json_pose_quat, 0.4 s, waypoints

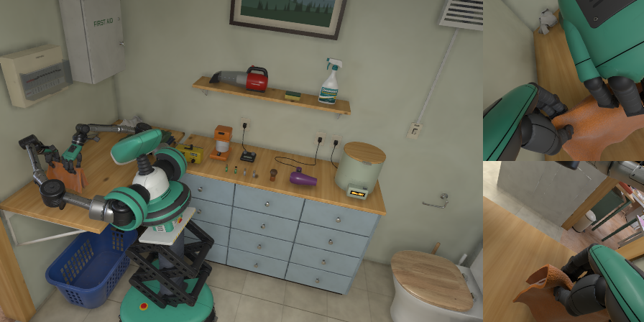R 512 8 1005, 0 1 -100, 3 100 1, 5, tips 17 40 122, 20 61 126, 4 59 126, -12 55 122, -28 55 109. L 642 18 1004, 1 0 -100, -18 98 -1, 5, tips 17 -41 122, 22 -61 125, 4 -61 126, -12 -56 122, -28 -57 109. Base. Camera -640 1120 2011, 21 -83 -52, -95 -30 10
{"right": {"position": [0.512, 0.008, 1.005], "rotation": [0.002, -0.016, -1.000, -0.003], "gripper": 0.005, "thumb": [0.017, 0.040, 0.122], "index": [0.020, 0.061, 0.126], "middle": [0.004, 0.059, 0.126], "ring": [-0.012, 0.055, 0.122], "little": [-0.028, 0.055, 0.109]}, "left": {"position": [0.642, 0.018, 1.004], "rotation": [0.006, -0.088, 0.996, -0.002], "gripper": 0.005, "thumb": [0.017, -0.041, 0.122], "index": [0.022, -0.061, 0.125], "middle": [0.004, -0.061, 0.126], "ring": [-0.012, -0.056, 0.122], "little": [-0.028, -0.057, 0.109]}, "base": [0.000, 0.000, 0.000]}

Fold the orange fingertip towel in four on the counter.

{"right": {"position": [0.507, 0.004, 1.010], "rotation": [0.003, -0.016, -1.000, -0.003], "gripper": 0.000, "thumb": [0.018, 0.062, 0.113], "index": [0.020, 0.044, 0.119], "middle": [0.004, 0.051, 0.122], "ring": [-0.013, 0.054, 0.122]}, "left": {"position": [0.637, 0.015, 1.009], "rotation": [0.005, -0.088, 0.996, -0.003], "gripper": 0.000, "thumb": [0.018, -0.062, 0.112], "index": [0.021, -0.045, 0.119], "middle": [0.004, -0.054, 0.122], "ring": [-0.012, -0.055, 0.122]}}
